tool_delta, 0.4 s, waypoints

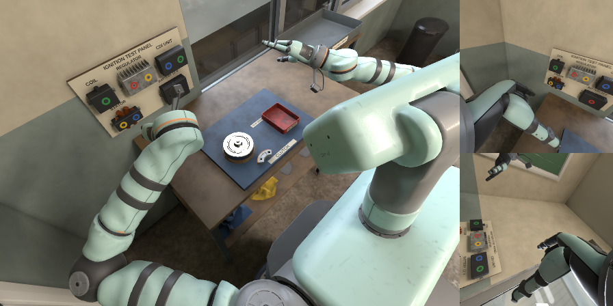R 92 408 642, -76 28 58, -52 -80 -30, 60, tips 13 -11 103, 13 88 104, 5 36 63. L -199 425 386, 8 66 75, 98 -17 4, 60, tips 13 11 103, 13 -88 104, 5 -36 62. Base. Camera 1529, -7 82 57, 100 9 0

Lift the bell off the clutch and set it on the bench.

R537386547545543616501t500500500i500501500m500500500 L500500500500500500501t500500500i500499500m500500500
